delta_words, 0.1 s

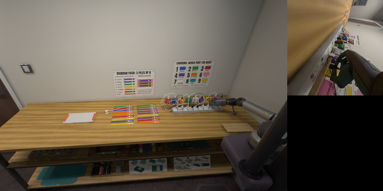R 684 745 1082, -9 50 86, -100 0 -10, 5, tips 18 32 106, 18 60 108, 7 45 63, -11 43 55, -22 42 51. Base. Camera 823, 0 52 85, 100 0 0

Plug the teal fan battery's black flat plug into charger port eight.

R right 1 down 13 near 1 tipaway 0 close 5t500508496i502491495m500500500r500500500l501499501 B500500500
